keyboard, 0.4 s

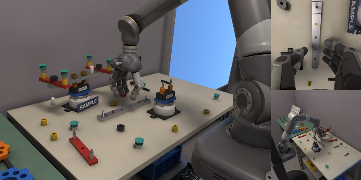R -16 343 900, -1 100 1, -71 -2 71, 48, tips 0 -37 176, 30 34 178, 0 34 178, -30 34 178. Base. Camera 428, 2 34 94, 100 -6 0

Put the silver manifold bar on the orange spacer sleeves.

> a1 f11 q1 x1
